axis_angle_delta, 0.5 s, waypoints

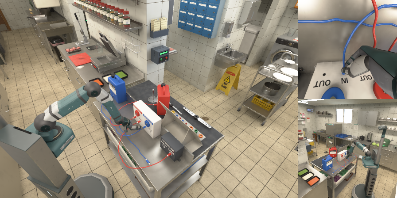R 488 -439 63, 42 -87 -26, 26 39 -88, 0, tips 16 37 124, 16 55 125, 7 45 63. Base. Camera -339 -802 1138, 72 26 -64, 34 -94 1

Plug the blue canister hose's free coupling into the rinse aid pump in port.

position: 0.1 0.0 0.0; rotation: 0.88 -0.37 0.28 0.2; thumb: 0.3 2.4 -1.1; index: 0.5 -2.4 -1.2; middle: 0.0 0.0 0.0
base: 0.0 0.0 0.0
